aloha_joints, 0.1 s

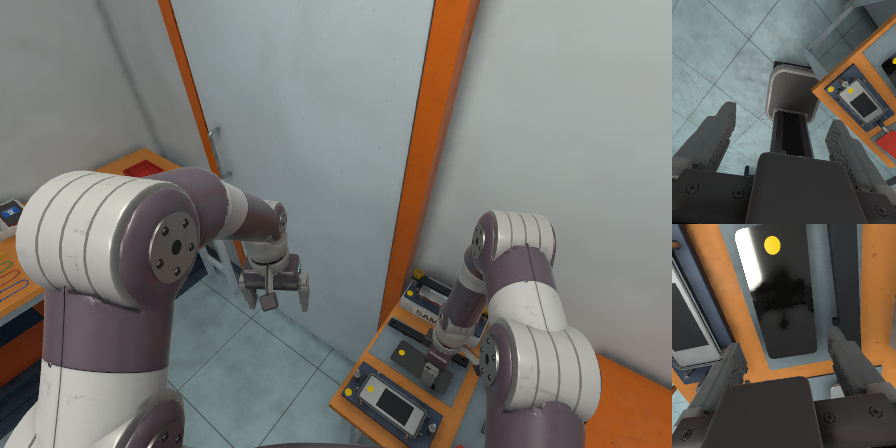R joints 7 52 18 108 -1 2 -61, 390 -227 68, 0 0 -100, 82 -58 0, 85. L joints -9 7 21 109 0 43 9, 390 137 326, 0 0 -100, 0 -100 0, 94. Torso joints 874. Base. Camera 24 3 900, 72 4 -69, 5 -100 0
[-0.155, 0.117, 0.368, 1.911, 0.000, 0.746, 0.154, 1.00, 0.115, 0.910, 0.316, 1.878, -0.016, 0.039, -1.056, 0.90, 0.874, 0.000, 0.000, 0.000]

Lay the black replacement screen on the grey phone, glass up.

[-0.155, 0.118, 0.367, 1.910, 0.000, 0.746, 0.155, 1.00, 0.117, 0.911, 0.316, 1.878, 0.018, 0.037, -1.093, 0.90, 0.874, 0.000, 0.000, 0.000]
